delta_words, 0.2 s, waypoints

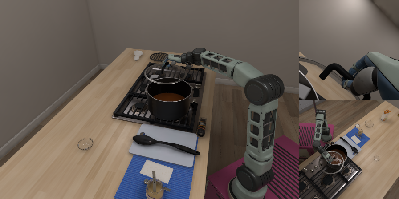R 76 551 1096, -61 78 16, -75 -63 22, 0, tips 13 37 103, 17 44 104, 4 37 102, -10 38 101, -24 44 92. Camera 823, -2 59 81, 100 3 0

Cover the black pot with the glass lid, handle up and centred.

R right 8 down 1 near 52 tipaway 0t502529483i499481490m501496497r500499499l501499500
